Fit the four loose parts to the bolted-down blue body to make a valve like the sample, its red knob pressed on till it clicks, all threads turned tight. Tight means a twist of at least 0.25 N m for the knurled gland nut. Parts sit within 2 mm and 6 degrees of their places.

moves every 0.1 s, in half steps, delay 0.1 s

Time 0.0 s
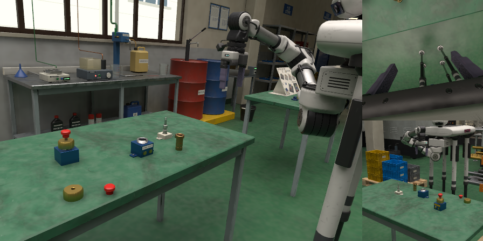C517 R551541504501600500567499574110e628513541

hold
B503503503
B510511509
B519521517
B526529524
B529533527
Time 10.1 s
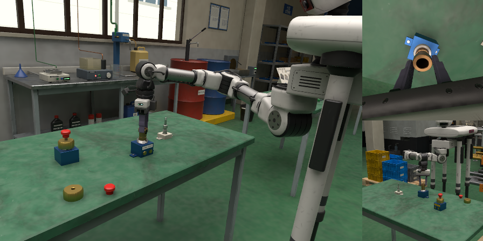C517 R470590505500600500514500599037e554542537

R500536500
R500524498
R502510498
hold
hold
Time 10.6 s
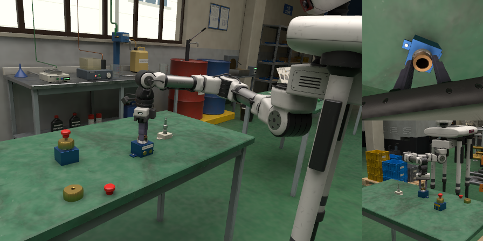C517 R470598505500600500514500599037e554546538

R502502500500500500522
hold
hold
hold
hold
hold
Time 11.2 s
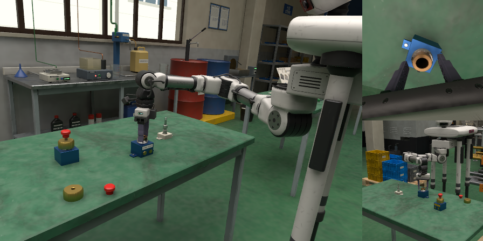C517 R471598505500600500514500599059e555547538

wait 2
R500478500
R502452504500500500476
R510428525500504500500
R520422550500512500500
R533434583500518500500
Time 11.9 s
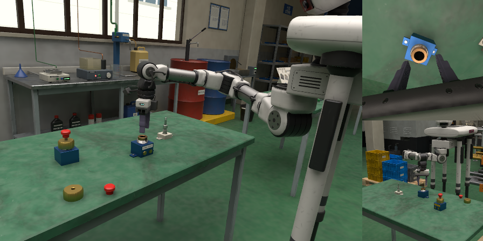C517 R472588508500600500516500599046e556543538

R541454606500520500500
R547472621500522500500
R549482623500524498500
R549488623500524498500
R546492617500520500500
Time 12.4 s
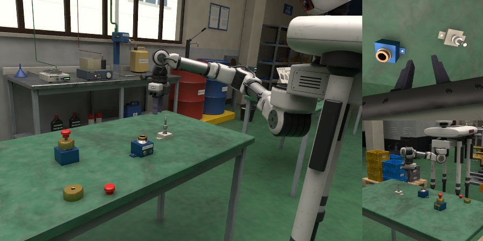C517 R483578536500600500535500594035e570538542

R541506600500516500500
R531522579500512500500
R518530548502508500500
R508530523502504500500
R503518506
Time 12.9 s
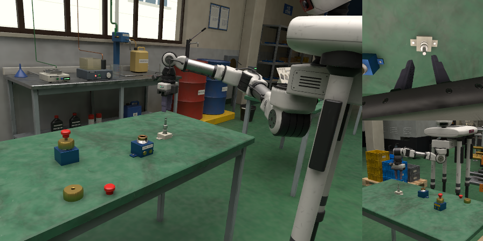C517 R490582556500600500545500589035e579540543

hold
hold
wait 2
R498528500
R498554502
R500562502500502500500
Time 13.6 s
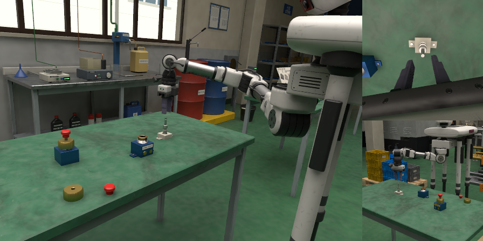C517 R491585557500600500546500589035e579542544

R500546502500502500500
R500526500
hold
hold
hold
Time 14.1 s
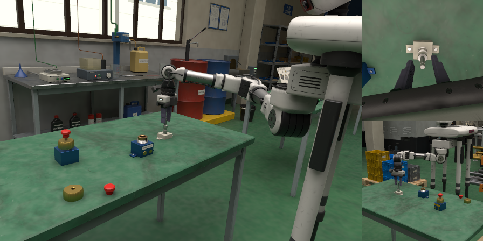C517 R491595557500600500546500589035e580547545

R500500500500500500464
hold
hold
hold
hold
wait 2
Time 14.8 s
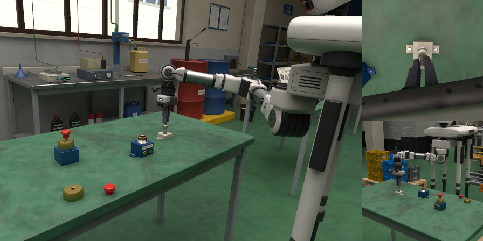C517 R491595557500600500546500589009e580547545

hold
R500486500
R500462500
R497430492
R490400475
R479398446
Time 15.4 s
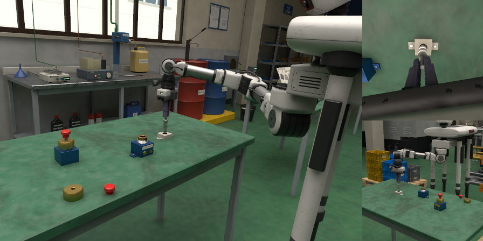C517 R490585556500600500546500589009e579543544

R464416412
R454444385
R449462375
R449474371
R449480369
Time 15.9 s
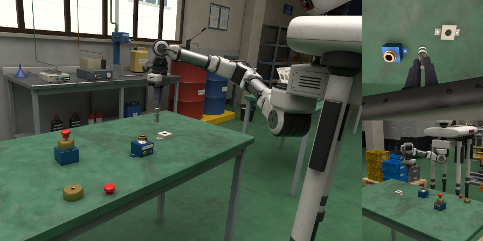C517 R481569534500600501546500589009e569532540

R453492379
R459510400
R472526431
R487534465
R497528490
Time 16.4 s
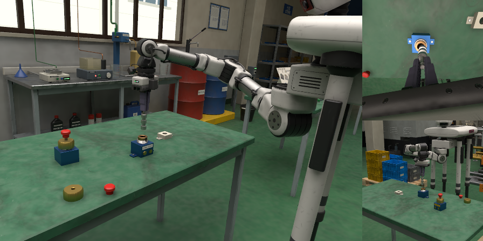C517 R471569506500600501546499589009e555530534

hold
hold
hold
R500512500
R500524500
R500534500
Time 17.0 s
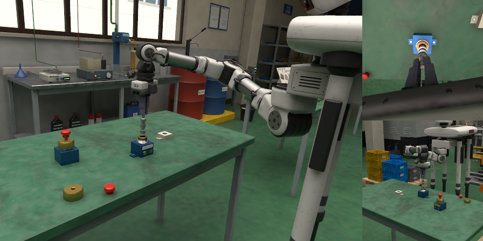C517 R470574505500600500546500589009e554532535

R500534500
R500544500
R502552500
R502556500
R500552500
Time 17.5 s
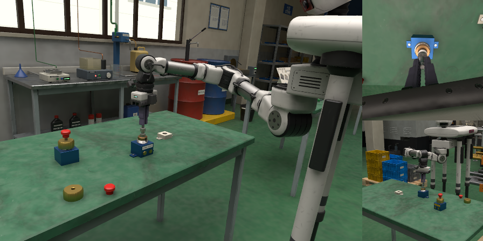C517 R470583505500600501546500589009e554537536

R500542498
R500526498
R502512500
hold
R500504500498500500500
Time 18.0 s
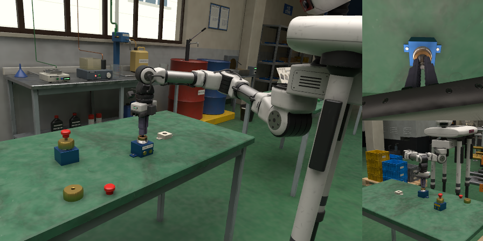C517 R470594505500600501546500589009e555542537

hold
R500504498500500500527
hold
hold
R500504500
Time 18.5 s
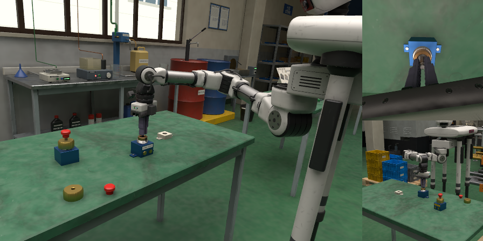C517 R470594505499600501546500589011e555542537

hold
hold
hold
hold
R500476500498500500540
R498450498
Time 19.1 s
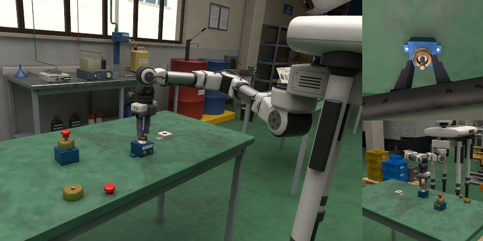C517 R470594505500600500546500589036e555542537

R493426487500498500500
R485420469502496498500
R470440433500492498500
R457468402500490500500
R448498383500490500500
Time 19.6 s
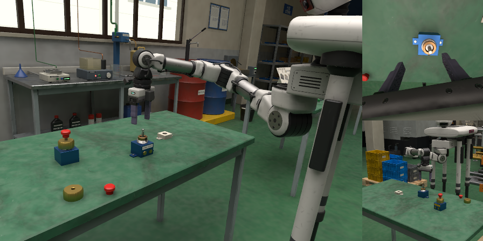C517 R467578498500600500544500590076e549534533

R445514377500488500500
R443522376500488500500
R443522376500486500500
R443520376500486502500
R443520374500486502500
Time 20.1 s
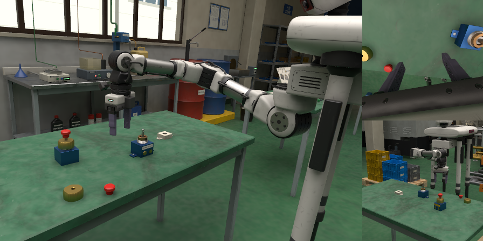C517 R455580470501600500535500594076e528534517

R445520375500488502500
R445524377500488500500
R446532381500488500500
R450544389500488500500
R462558414500490502500
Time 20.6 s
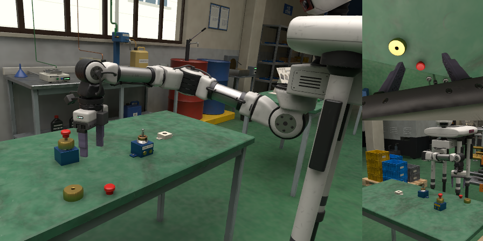C517 R441586438501600500524500597076e509538492

R473568443500492502500
R484560472
R493542489
R498520498
hold
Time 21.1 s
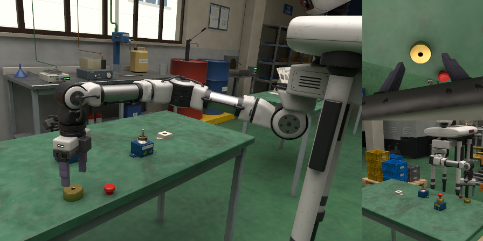C517 R433600422500600500518500598076e503545479

hold
hold
R496526498
R494548495
R494556495
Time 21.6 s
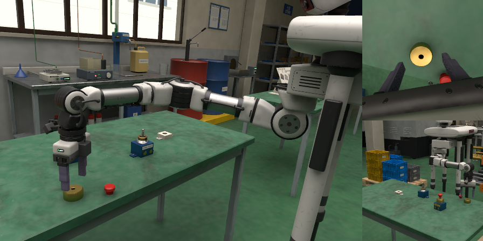C517 R433604421500600500518500598076e503546479

R498542498
R500526500
hold
hold
hold
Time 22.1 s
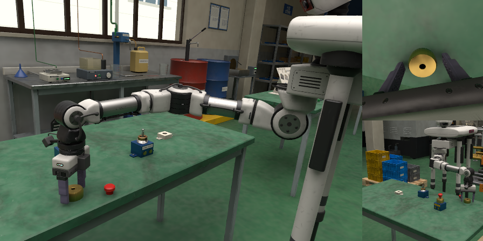C517 R432612421500600500518500598076e502551478

R500500500500500500460
R500500500500500500460
R500500500500500500460
hold
R500500500500500500460
R500500500500500500490
R500496500500500500490
R502476500500498500490
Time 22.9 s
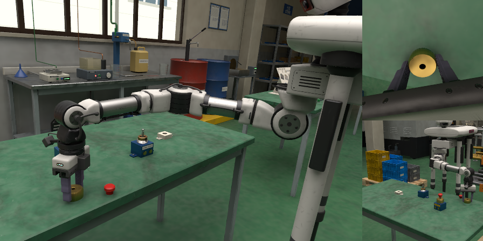C517 R432612421500600500518500598053e502551478

R504452504
R510420523500496500500
R518402544500494500500
R532406573500492500500
R544426594500490500500
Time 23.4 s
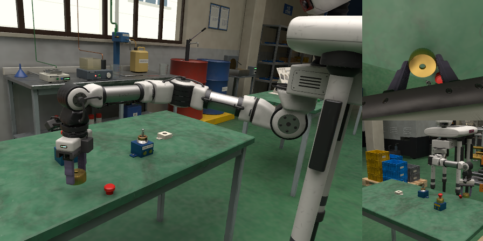C517 R434598425500600500515500599053e504544483

R550448611498488500500
R552462615498488498500
R554472619500488498500
R556476619500488500500
R555478621500488500500
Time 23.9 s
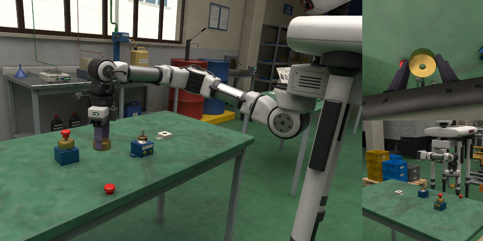C517 R446585452500600500505500600053e518537507

R555480621500486498500
R555480621500486498500
R556480619500488500500
R554480619500490500500
R552486613502490498500
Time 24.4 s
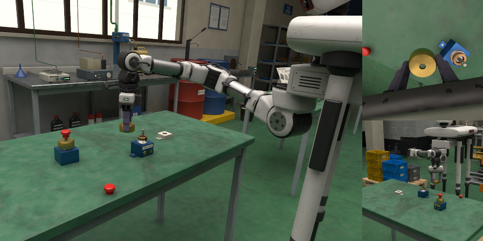C517 R459580480500600499494501600053e539536527

R544504594502492498500
R534522571500494500500
R518532542
R509530517
R502518502
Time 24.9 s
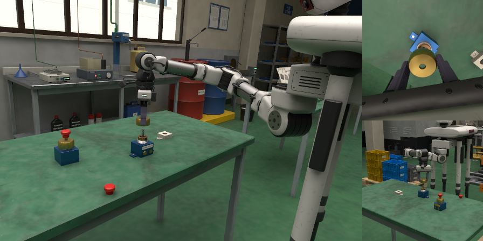C517 R470582505500600499487501599053e554539536

R500506500
hold
hold
R500518500500494500500
R498534500502488500500
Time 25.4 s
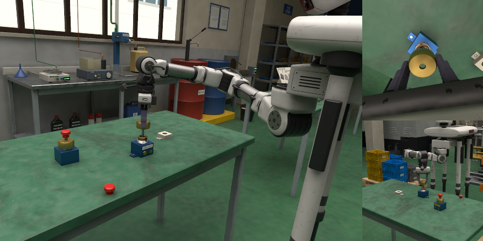C517 R470585505500600500487500599053e554540537

R498538500500488500500
R498528500500494500500
R502526500
R502530500
R500530500
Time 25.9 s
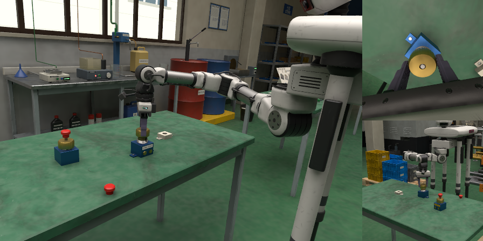C517 R470593505500600500481500598053e554544538

R500522500
R500512500
hold
hold
R500502500500528500500
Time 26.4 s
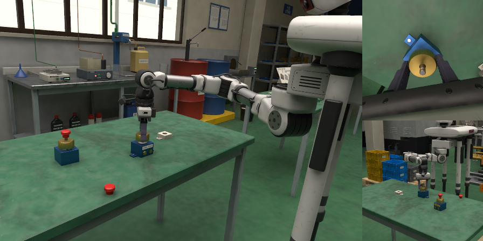C517 R470597505500600500481500598053e554546538

R500502500500558500500
R500502500500592500500
R500502500498612500500
R500502500498624500500
R500502500498626500500
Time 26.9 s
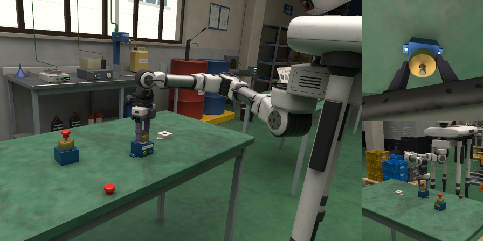C517 R470597505500600500547500588053e554545538

R500502500498628500500
R500502500498628500500
R500502500498626502500
R502502500498626502500
R502502500498626502500
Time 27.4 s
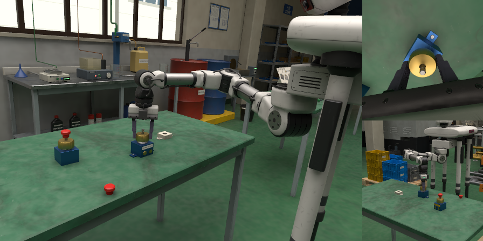C517 R470598505500600501600500496053e554540537

R502502500498626502500
R502502500498626502500
R502502500500628500500
R502502500500628500500e504486498
R502502500500626500500
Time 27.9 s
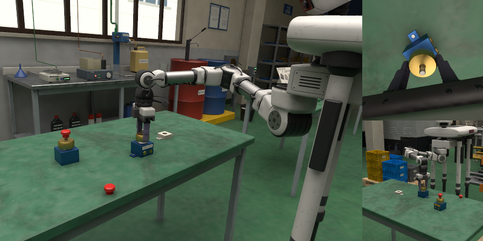C517 R470598505500600500550500413053e555535536

R502502500500626500500
R502502500498626500500
R502502500498626500500
R502502500498626500500
R502502500498628500500
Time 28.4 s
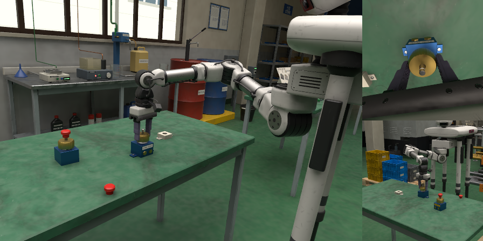C517 R470598505500600501435500424053e555530535

R502502498498628500500e502498500
R502502498498626500500
R502502498498622500500e502498500
R502502498498604502500e504510504
R502502500498580502500
